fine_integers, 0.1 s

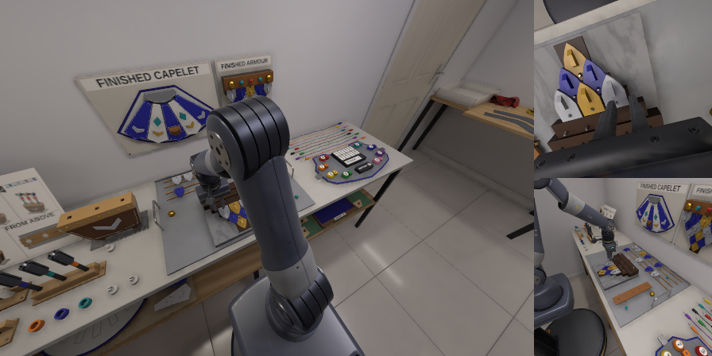R 465 85 89, -2 0 -100, 1 100 0, 21. Base. Camera 11 115 675, 61 -33 -72, -48 -88 0
46454,8501,8880,-226,-31248,-9,2095,0,0,0

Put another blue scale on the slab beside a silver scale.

50867,11313,9622,-238,-31241,-16,2095,-14,-9,-1
